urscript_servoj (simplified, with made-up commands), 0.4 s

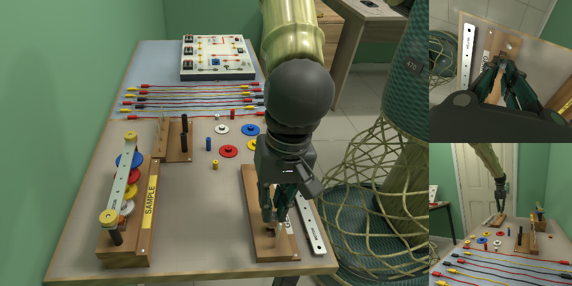R joints 116 -5 62 88 -59 -63 -4, 654 283 80, 0 0 -100, 99 -12 0, 14. Torso joints 552. Camera 817 577 499, -14 -75 -65, -98 18 1
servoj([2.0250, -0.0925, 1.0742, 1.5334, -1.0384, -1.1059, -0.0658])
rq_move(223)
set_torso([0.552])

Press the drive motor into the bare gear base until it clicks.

servoj([2.0199, -0.0948, 1.0655, 1.5371, -1.0441, -1.0924, -0.0632])
rq_move(254)
